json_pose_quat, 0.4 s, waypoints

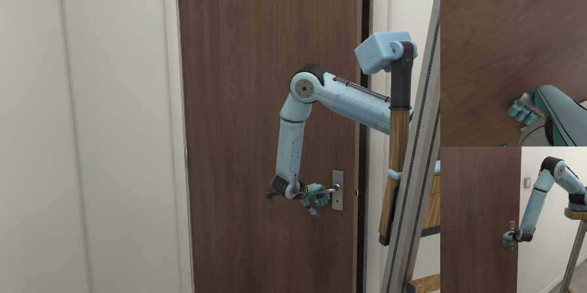R 680 44 938, -3 -53 -85, 62 -67 39, 44, tips 15 17 124, 21 76 125, 4 76 125, -12 77 122, -28 79 109. Camera -830 1043 1576, 90 -37 -21, -39 -92 -4
{"arm": {"position": [0.680, 0.044, 0.938], "rotation": [0.253, 0.909, 0.314, -0.107], "gripper": 0.044, "thumb": [0.015, 0.017, 0.124], "index": [0.021, 0.076, 0.125], "middle": [0.004, 0.076, 0.125], "ring": [-0.012, 0.077, 0.122], "little": [-0.028, 0.079, 0.109]}}

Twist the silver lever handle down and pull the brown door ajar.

{"arm": {"position": [0.656, 0.157, 0.957], "rotation": [0.219, 0.946, 0.237, 0.019], "gripper": 0.045, "middle": [0.004, 0.080, 0.126], "little": [-0.028, 0.078, 0.109]}}
